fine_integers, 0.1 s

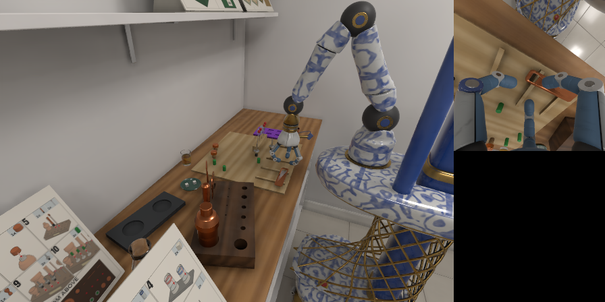R 347 99 60, 1 0 -100, -19 98 0, 45, tips 0 -30 133, 26 15 133, -26 15 133. Base. Camera 44 969 616, 50 -71 -49, -82 -57 -1
34662,9882,5966,-3068,31183,61,4463,0,-3028,13274,2644,1545,13251,-2609,1490,13255,0,0,0

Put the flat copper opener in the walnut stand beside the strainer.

34663,9881,5966,-3067,31183,61,4478,0,-3048,13208,2659,1565,13255,-2624,1487,13247,-3,14,0
